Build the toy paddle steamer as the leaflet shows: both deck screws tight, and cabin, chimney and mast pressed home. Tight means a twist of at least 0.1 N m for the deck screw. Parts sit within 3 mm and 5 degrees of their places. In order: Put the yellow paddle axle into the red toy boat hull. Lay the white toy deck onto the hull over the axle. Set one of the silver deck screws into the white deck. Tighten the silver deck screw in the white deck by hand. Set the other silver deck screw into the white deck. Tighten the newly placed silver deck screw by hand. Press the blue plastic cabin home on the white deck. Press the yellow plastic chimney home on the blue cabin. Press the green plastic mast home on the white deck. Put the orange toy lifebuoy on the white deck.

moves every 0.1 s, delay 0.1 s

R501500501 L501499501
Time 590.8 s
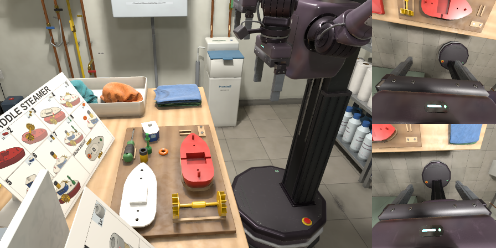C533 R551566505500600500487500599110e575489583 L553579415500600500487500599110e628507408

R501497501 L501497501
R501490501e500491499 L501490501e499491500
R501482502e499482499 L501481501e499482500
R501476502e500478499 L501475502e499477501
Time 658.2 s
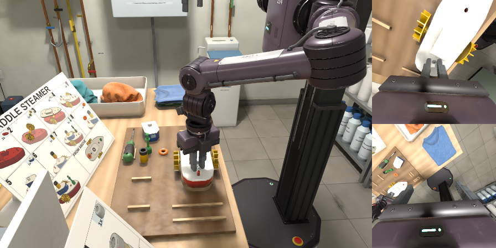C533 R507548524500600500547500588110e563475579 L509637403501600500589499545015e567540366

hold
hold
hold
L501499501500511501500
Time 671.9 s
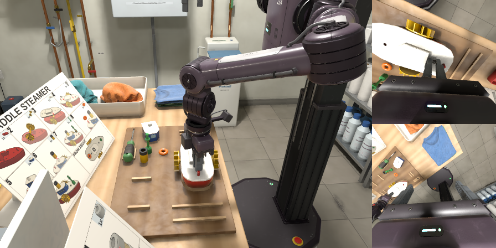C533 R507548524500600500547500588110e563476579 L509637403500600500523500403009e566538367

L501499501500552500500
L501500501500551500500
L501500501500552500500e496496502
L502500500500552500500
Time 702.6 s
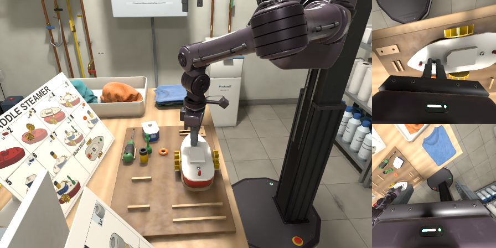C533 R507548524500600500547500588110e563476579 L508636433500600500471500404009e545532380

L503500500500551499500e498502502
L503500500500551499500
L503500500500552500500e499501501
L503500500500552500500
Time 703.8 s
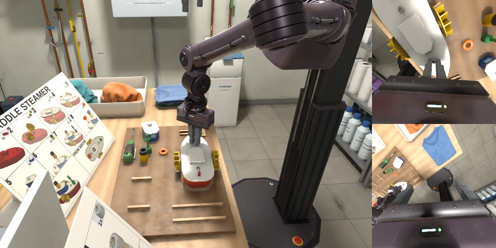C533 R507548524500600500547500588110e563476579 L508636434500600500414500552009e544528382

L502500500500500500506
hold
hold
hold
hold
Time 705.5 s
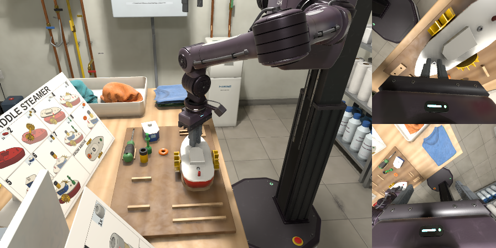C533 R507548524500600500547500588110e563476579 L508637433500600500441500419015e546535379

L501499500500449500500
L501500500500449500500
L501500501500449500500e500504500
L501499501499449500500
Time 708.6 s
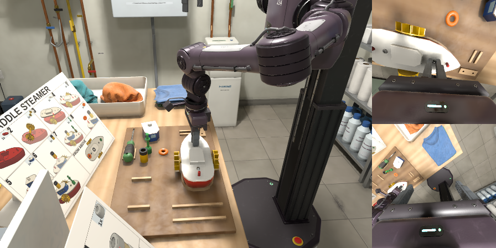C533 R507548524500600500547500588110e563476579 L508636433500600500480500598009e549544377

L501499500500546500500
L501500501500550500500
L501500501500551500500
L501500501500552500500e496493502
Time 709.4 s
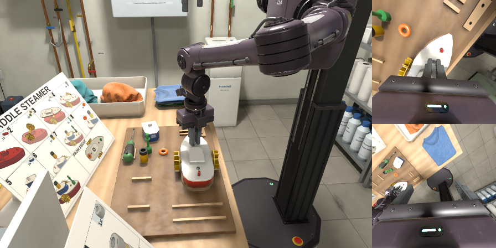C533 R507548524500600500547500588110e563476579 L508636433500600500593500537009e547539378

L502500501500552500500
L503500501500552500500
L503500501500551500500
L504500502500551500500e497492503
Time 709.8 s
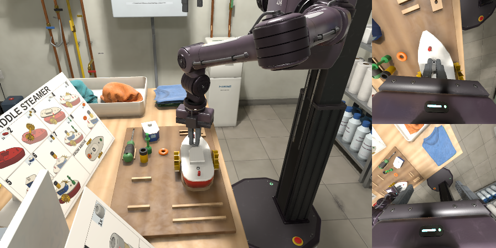C533 R507548524500600500547500588110e563476579 L508636433500600500592500461009e547536379

L504500502500552499500e495490505
L504500501500551499500e495492506
L504501501500551499500
L504501501500551499500
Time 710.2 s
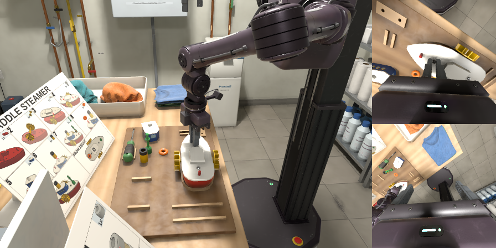C533 R507548524500600500547500588110e563476579 L508636433500600500538500407009e545533380

L504501500500551499500
L504500500500551499500e498501502
L504500500500552499500
L503500500500551499500
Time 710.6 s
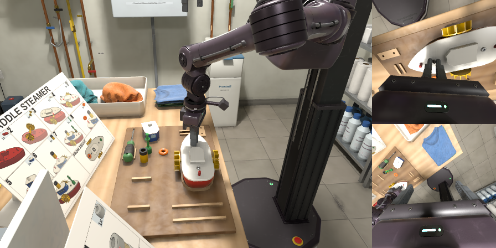C533 R507548524500600500547500588110e563476579 L508636434499600500462499407009e545531381

L503500499500551499500e499503501
L503500499500551499500
L503500499500551500500
L503500499500551500500e499503501
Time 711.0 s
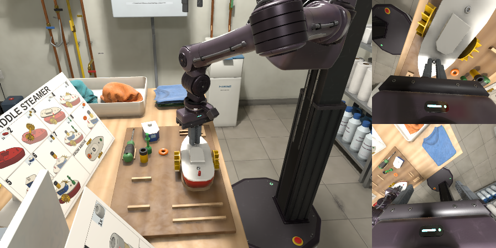C533 R507548524500600500547500588110e563476579 L508636434500600500408500461009e545531381

L502500499500551499500
L502500499500551499500
L502500499499540500500
L502500499500519501500
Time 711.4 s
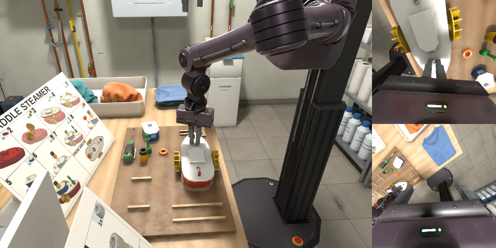C533 R507548524500600500547500588110e563476579 L508637434500600500407500537009e545530381

hold
L502500499500500500500
hold
L502500499499500500514
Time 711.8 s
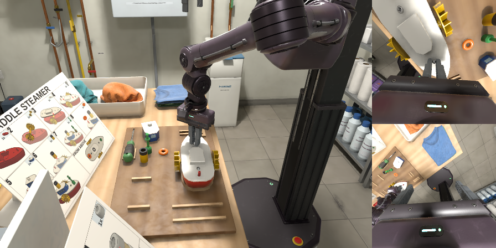C533 R507548524500600500547500588110e563476579 L508637434499600501415499552009e545530381

L502499499499499500506
hold
hold
hold
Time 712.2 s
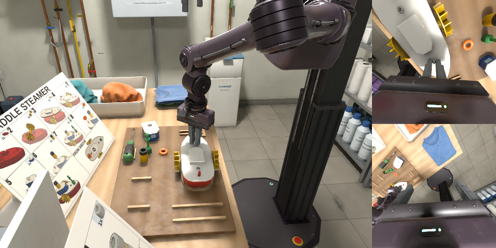C533 R507548524500600500547500588110e563476579 L508637433499600500415500552014e545530381

L501499501500500500500
L500500501500488500500
L500500501500467500500
L501499500500454500500
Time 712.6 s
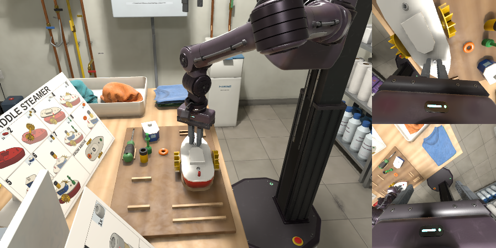C533 R507548524500600500547500588110e563476579 L508637433500600500408500539015e545530381

L501499500500450500500
L501499501500449500500
L501499501500449500500e500505499
L500500501500449500500
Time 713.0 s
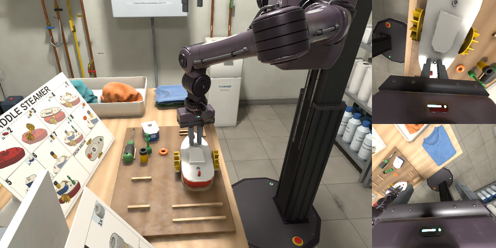C533 R507548524500600500547500588110e563476579 L508637433500600500406500465015e546534379

L501500500500449500500
L502500500500449500500
L501499501500449500500
L501499500499448500500e500505500
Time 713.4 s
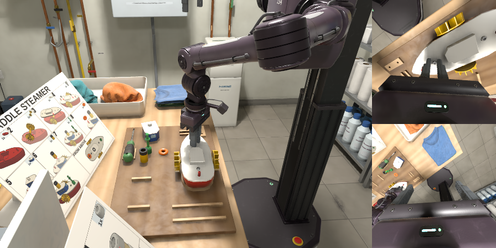C533 R507548524500600500547500588110e562476579 L508637433500600500458500409015e547537378

L501498500499449500500
L501498501500449500500
L501499500500449500500e500504499
L501500500500449500500
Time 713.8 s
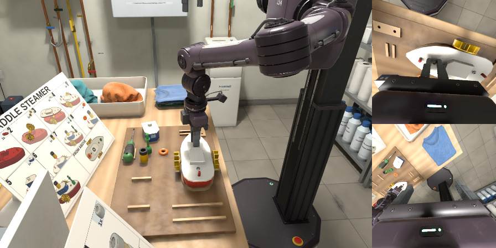C533 R507548524500600500547500588110e563476579 L508636433501600500525500403015e548540378

L501500501500449500500
L501500501499449500500
L501499500499449500500
L501499500500449500500e501503499
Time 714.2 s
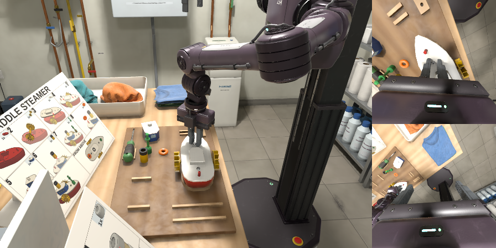C533 R507548524500600500547500588110e563476579 L508637433500600500590500457015e548542377

L501499500500449500500e499497500
L501499501500449500500e497494502
L501499501500449500500
L500499501500449500500
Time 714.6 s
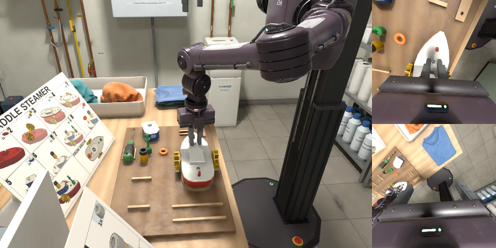C533 R507547524500600500547500588110e563476579 L508636433500600500595500532015e548542377

L501500500500449500500e498502502
L501499500500449500500e497494502
L501498501500449500500
L501499501500449500500
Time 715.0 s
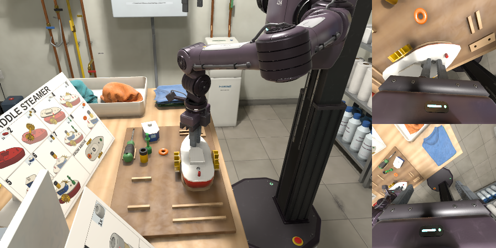C533 R507548524500600500547500588110e563476579 L508636433500600500545500589015e548542377

L501500500500448500500
L501500500500460500500
L501500501500481500500
hold
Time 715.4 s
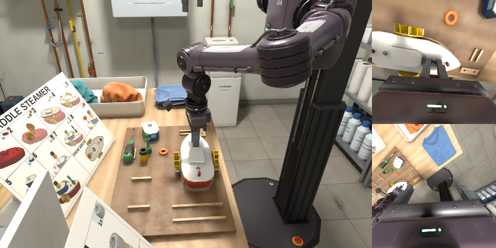C533 R507548524500600500547500588110e563476579 L508637433500600500482500598015e549545377

L501499500
hold
L501499500500500500484
hold
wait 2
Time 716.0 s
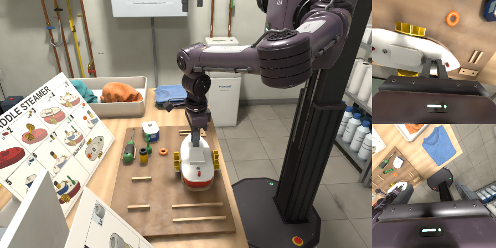C533 R507548524500600500547500588110e563476579 L508637433500600500480500598015e549545377

hold
hold
L501499501500512500500e498495501
L501500501500533500500
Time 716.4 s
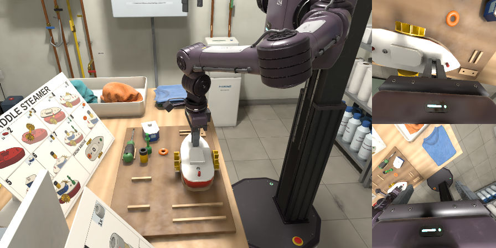C533 R507548524500600500547500588110e563476579 L508637433500600500482500598009e549545377

L501500501500547500500
L501499501500551500500
L501499501500551500500e496493503
L501499501500551500500
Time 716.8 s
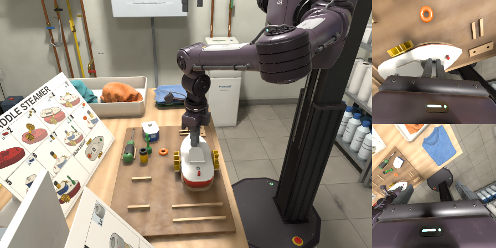C533 R507548524500600500547500588110e563476579 L508637433500600500549500587009e548543377

L501499501500551501500
L502499501500551500500e497494502
L502499502500551500500
L502500502500551500500
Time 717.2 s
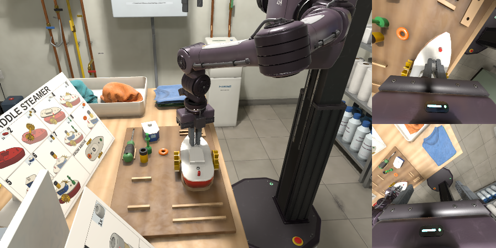C533 R507548524500600500547500588110e563476579 L508637433500600500596500527009e547540378

L502500502500551500500e496494504
L503500502500551500500
L503500502500552500500
L503500502500552499500e495493505
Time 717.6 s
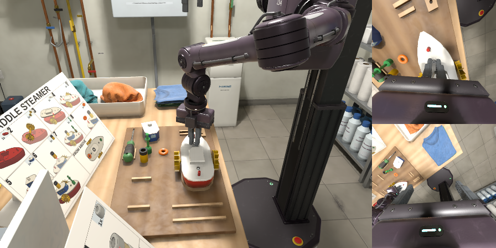C533 R507548524500600500547500588110e563476579 L508637433499600500588500452009e547537378

L503500501500551499500
L503500501500551499500
L504500501500551499500e496493505
L504500501500551499500e496491505
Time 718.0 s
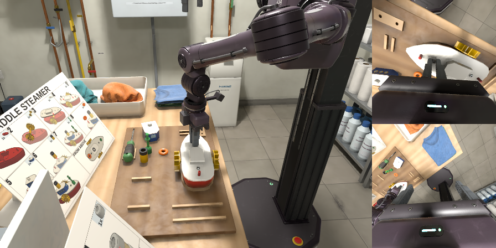C533 R507548524500600500547500588110e563476579 L508637433500600500529500404009e546534379

L504500501500552499500e497493503
L504500500500552499500e498497502
L503500500500551499500e500502499
L503500500500551499500
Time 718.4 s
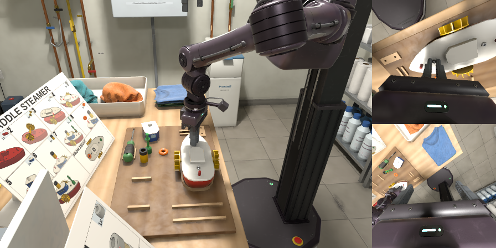C533 R507548524500600500547500588110e563476579 L508636434500600500453499412009e545531381

L503500500500551499500
L503500499500551500500e500501500
L503500499500551500500
L503500499500551499500
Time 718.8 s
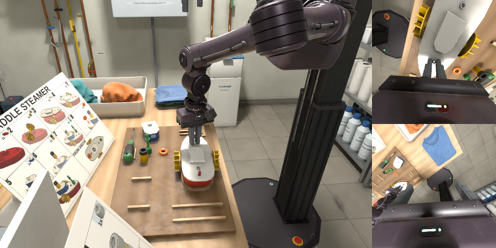C533 R507548524500600500547500588110e563476579 L508637434499600500405499470009e545531381

L502500500500551499500e498503501
L502500500500551500500
L501500499500540500500
L501499499499519500500
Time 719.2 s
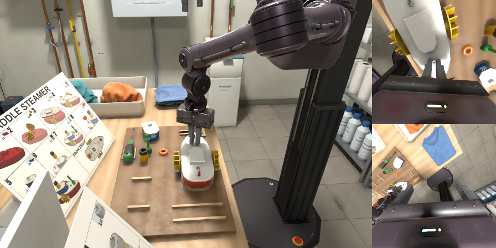C533 R507548524500600500547500588110e563476579 L508637434500600500410500544009e545531380

L501499500
L501499501500500500500
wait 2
L501499501500500500514
L501499500500500500506
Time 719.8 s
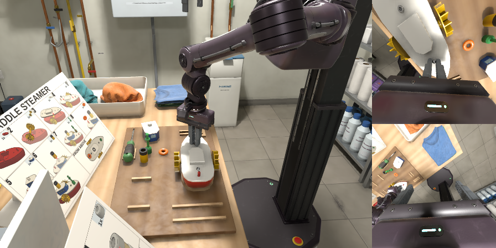C533 R507548524500600500547500588110e563476579 L508637433500600500414500552009e545530381

hold
hold
hold
hold
L501499501500489500500
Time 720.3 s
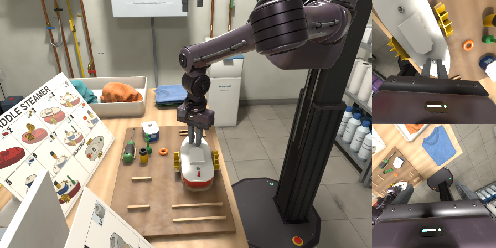C533 R507548524500600500547500588110e563476579 L508637433500600500415500552015e545530381

L501499501500468500500
L502500500500453500500
L501500501500449500500
L501499501500449500500
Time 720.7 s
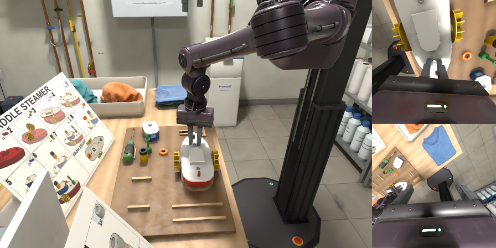C533 R507548524500600500547500588110e563476579 L508637433500600500401500513015e546533380

L501499500500449500500e500504500
L501499500499449500500
L501499501499449500500
L501499501500449501500
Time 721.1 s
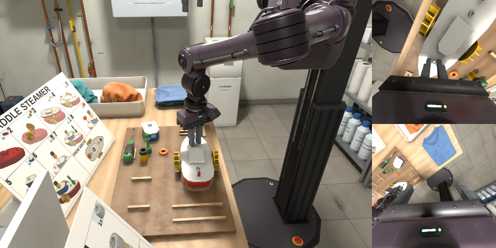C533 R507548524500600500547500588110e563476579 L508637433500600500421500439015e546535379

L501499500500449501500
L502500500500449500500
L501500500500449500500e499505500
L501499500500449500500
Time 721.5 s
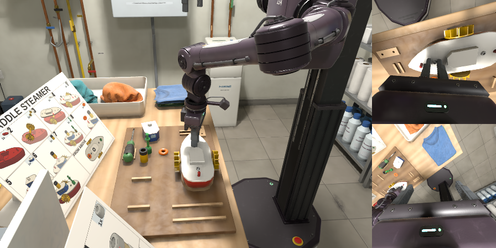C533 R507548524500600500547500588110e563476579 L508637433500600500486500401015e547539378

L501499501500449500500
L501499501500449500500
L501499501500449500500e499505501
L501500500500449500500
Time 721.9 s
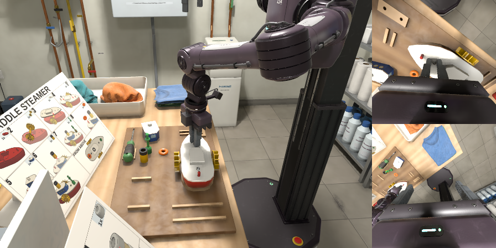C533 R507548524500600500547500588110e562476579 L508637433500600500559500420015e548542377

L501499500500449500500
L501499500500449500500e498501502
L501499500500449500500e497494502
L501499501500449500500
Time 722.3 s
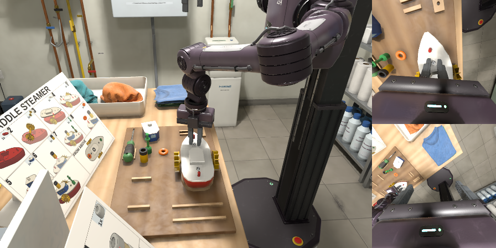C533 R507548524500600500547500588110e563476579 L508637433500600500597500475015e549543377

L501499501500449500500
L501499501500448500500e498502502
L501499500500448500500e496494503
L501499500500449500500
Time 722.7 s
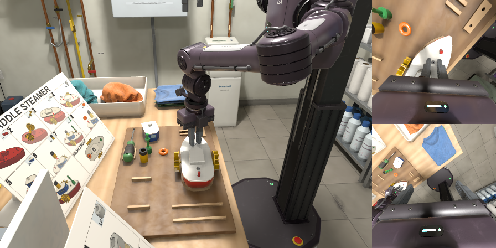C533 R507548524500600500547500588110e562476579 L508636434500600500581500559015e549543377

L501499501500449500500
L501499501500449500500
L501499500500449500500e500504500
L501499500500461500500
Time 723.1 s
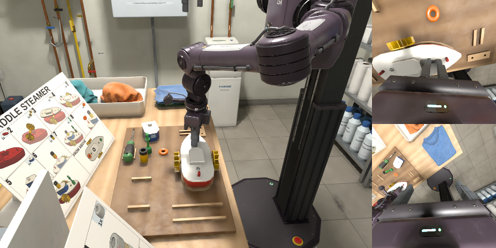C533 R507548524500600500547500588110e563476579 L508636434500600500516500599015e549544377

L501499500500481500500
hold
hold
hold
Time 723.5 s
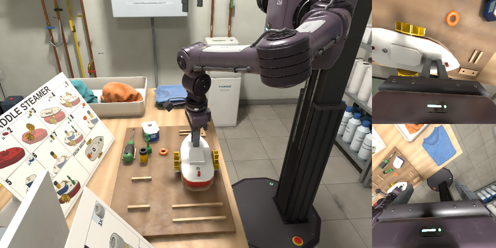C533 R507548524500600500547500588110e563476579 L508636433500600500480500598015e549545377

L501500501500500500484
hold
L501499500
hold
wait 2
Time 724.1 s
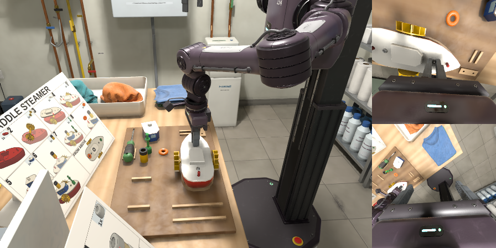C533 R507548524500600500547500588110e563476579 L508636433500600500480500598009e549545377

L501499501500512500500
L501499501500533500500
L501499501500547500500e497494502
L501499501500550500500
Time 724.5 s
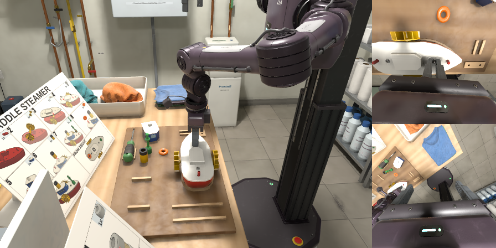C533 R507548524500600500547500588110e563476579 L508637433500600500513500599009e549545377

L501499501500551500500
L501500502500551500500e497493502
L502500502500551500500
L502500502500552500500
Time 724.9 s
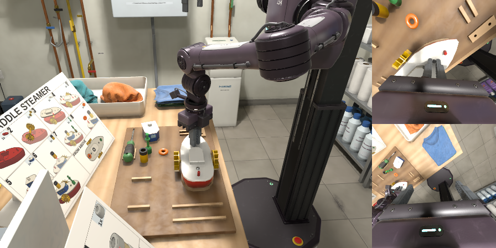C533 R507548524500600500547500588110e563476579 L508637433500600500578500562009e548542377

L502500502500552500500
L502500502500551499500e496494503
L503500503500551499500
L503500503500551500500
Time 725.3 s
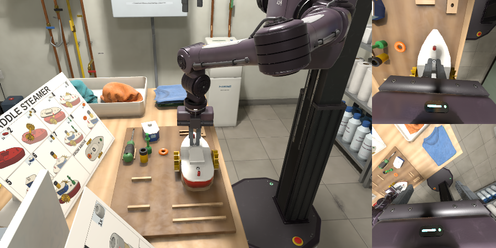C533 R507548524500600500547500588110e563476579 L508637433500600500599500489009e547539378

L503499503501551500500e498492502
L504499502501552499500
L504499502500552499500
L503500502500551499500
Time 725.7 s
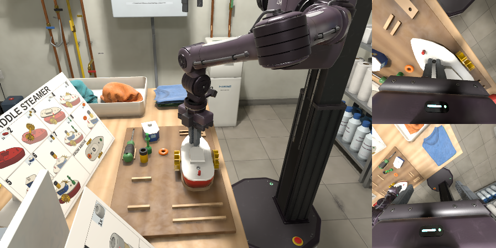C533 R507548524500600500547500588110e563476579 L508636433500600500563500422009e547536379

L503500502500551499500e496493504
L503500501500551500500
L503500501500551500500
L502501501500552499500e496492504
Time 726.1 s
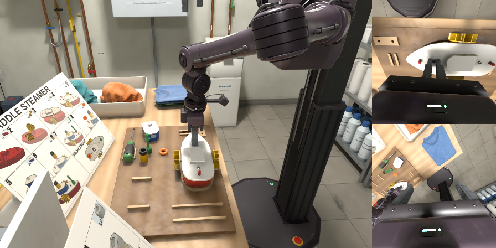C533 R507548524500600500547500588110e563476579 L508636433499600500490500400009e546533380

L502501500500552499500
L503500500500551499500e498500502
L503500500500551500500
L503500500500551500500
